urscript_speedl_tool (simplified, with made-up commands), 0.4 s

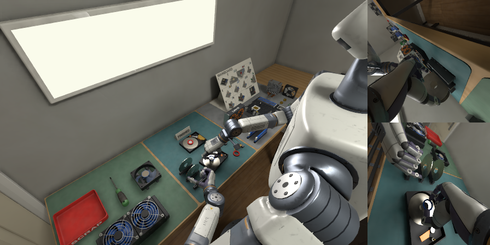R 117 805 601, -2 100 -3, -98 -2 -19, 16, tips 17 25 107, 17 67 108, 6 45 63, -10 43 56, -22 42 51. L 30 781 489, -69 25 68, -72 -29 -63, 56, tips 15 2 125, 15 -95 125, 6 -43 75, -10 -40 66, -21 -39 60. Base. Camera 837, -3 66 75, 100 4 0

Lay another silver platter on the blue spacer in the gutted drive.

right: speedl(in_tool([-0.001, -0.003, 0.032, 0.01, 0.02, 0.00]), a=5)
right: rq_move(252)
right: set_thumb([0.000, 0.000, 0.000])
right: set_index([0.000, 0.000, 0.000])
right: set_middle([0.000, 0.000, 0.000])
right: set_ring([0.000, 0.000, 0.000])
right: set_little([0.000, 0.000, 0.000])
left: speedl(in_tool([-0.001, -0.001, 0.035, 0.00, 0.00, 0.00]), a=5)
left: rq_move(104)
left: set_thumb([0.000, 0.000, 0.000])
left: set_index([0.000, 0.000, 0.000])
left: set_middle([0.000, 0.000, 0.000])
left: set_ring([0.000, 0.000, 0.000])
left: set_little([0.000, 0.000, 0.000])
set_base([0.000, 0.000, 0.000])
